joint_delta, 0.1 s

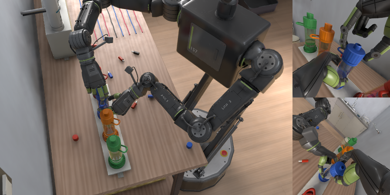R joints 85 62 -82 104 109 -63 -34, 455 -208 178, 0 0 -100, 31 95 0, 45, tips 15 15 125, 24 75 126, 6 75 126, -10 41 66, -22 39 59. L joints 52 -3 -91 93 -10 -81 149, 455 -208 79, 42 -71 -56, -86 -50 0, 41, tips 14 -17 124, 24 -73 125, 6 -74 125, -10 -43 56, -22 -42 51. Torso joints 406. Base. Camera 810 429 1120, -40 -42 -81, -73 68 0

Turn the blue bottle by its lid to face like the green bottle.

R499503497509487508515484t501516498i499494499m500494498r500500498l501500498 L500500500501500499500485t502477495i499511498m499512497r500500500l501500500 B500500500
